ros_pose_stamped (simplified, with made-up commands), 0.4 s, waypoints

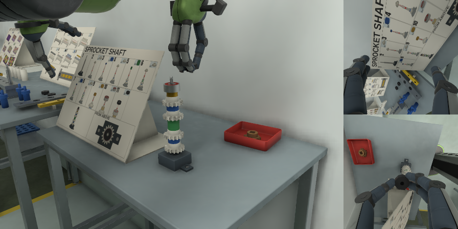R 385 -205 248, 1 0 -100, -99 11 -1, 21, tips 0 -19 144, 12 19 146, -12 21 147. L 403 221 263, 69 0 -72, -72 0 -69, 126, tips 0 75 145, 12 -74 147, -12 -74 147. Base. Camera -205 -493 350, 82 48 -32, 49 -87 -4
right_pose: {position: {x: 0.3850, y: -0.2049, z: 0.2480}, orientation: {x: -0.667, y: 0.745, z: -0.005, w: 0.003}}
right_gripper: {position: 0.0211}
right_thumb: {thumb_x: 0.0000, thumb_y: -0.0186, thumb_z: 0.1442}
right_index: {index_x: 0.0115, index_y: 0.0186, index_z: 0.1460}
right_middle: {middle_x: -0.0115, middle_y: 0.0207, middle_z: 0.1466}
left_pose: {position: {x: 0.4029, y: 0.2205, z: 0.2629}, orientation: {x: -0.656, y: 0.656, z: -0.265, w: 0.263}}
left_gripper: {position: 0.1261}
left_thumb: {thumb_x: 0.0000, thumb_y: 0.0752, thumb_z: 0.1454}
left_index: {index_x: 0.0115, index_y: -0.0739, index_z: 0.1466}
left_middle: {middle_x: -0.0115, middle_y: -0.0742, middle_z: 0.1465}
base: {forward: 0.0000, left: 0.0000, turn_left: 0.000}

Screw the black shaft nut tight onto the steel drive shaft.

right_pose: {position: {x: 0.3672, y: -0.1638, z: 0.2497}, orientation: {x: -0.718, y: 0.696, z: 0.000, w: 0.004}}
right_gripper: {position: 0.0064}
right_thumb: {thumb_x: 0.0000, thumb_y: -0.0020, thumb_z: 0.1376}
right_index: {index_x: 0.0115, index_y: 0.0049, index_z: 0.1411}
right_middle: {middle_x: -0.0115, middle_y: 0.0049, middle_z: 0.1415}
left_pose: {position: {x: 0.4026, y: 0.2206, z: 0.2630}, orientation: {x: -0.656, y: 0.656, z: -0.265, w: 0.263}}
base: {forward: 0.0000, left: -0.0001, turn_left: 0.000}
